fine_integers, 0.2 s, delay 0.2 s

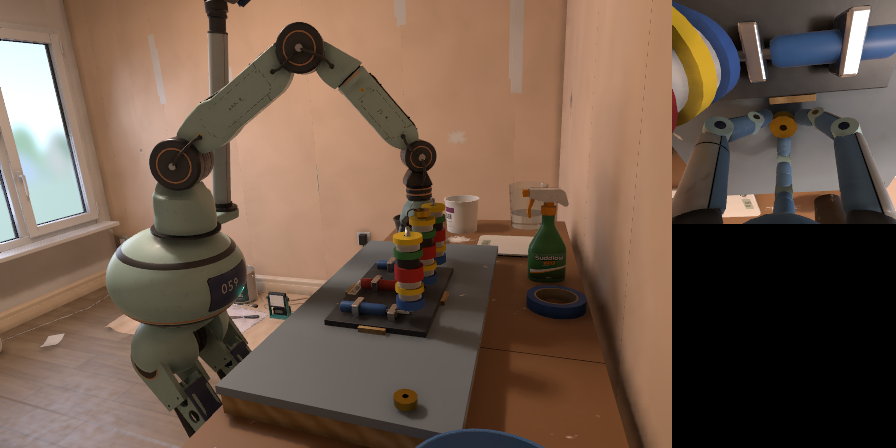R 483 195 828, 0 1 -100, -82 57 1, 31, tips 0 -23 146, 20 11 146, -21 12 146. Base. Camera 713 -818 1196, -39 88 -25, 92 38 -8
48318,19510,82762,14535,-27842,-105,3065,0,-2343,14623,1957,1149,14635,-2074,1179,14620,0,0,0

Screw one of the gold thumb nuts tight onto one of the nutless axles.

48320,19514,83335,14521,-27872,-106,1291,0,-1954,14626,1492,874,14508,-1650,975,14503,-1,7,1
